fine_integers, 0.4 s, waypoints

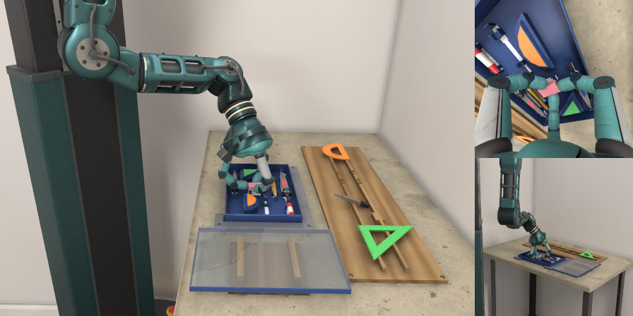R 233 177 5, 8 10 -99, -95 30 -5, 20, tips 0 -21 136, 14 8 136, -16 9 137. Base. Camera 722 -433 427, -60 69 -41, 75 66 2
23281,17733,456,-17854,24335,452,2011,0,-2085,13649,1373,793,13553,-1590,918,13674,0,0,0

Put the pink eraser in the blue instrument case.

23299,17745,412,-17823,24334,459,2015,0,-2185,13651,1470,791,13552,-1591,968,13675,5,0,0
